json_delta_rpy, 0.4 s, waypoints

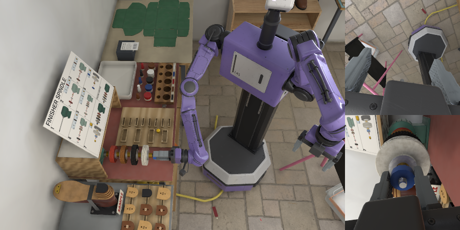R 641 -132 97, 65 -76 0, -12 -10 -99, 36. L 423 413 492, 0 0 -100, 0 -100 0, 94. Camera 1018 396 1347, -40 -42 -82, -69 73 -4

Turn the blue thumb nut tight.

{"right": {"position": {"x": -0.7, "y": -0.1, "z": -0.9}, "rotation": {"roll": 40.5, "pitch": -36.4, "yaw": -14.0}, "grip": 0.30}, "left": {"position": {"x": -0.2, "y": -0.2, "z": 0.3}}}
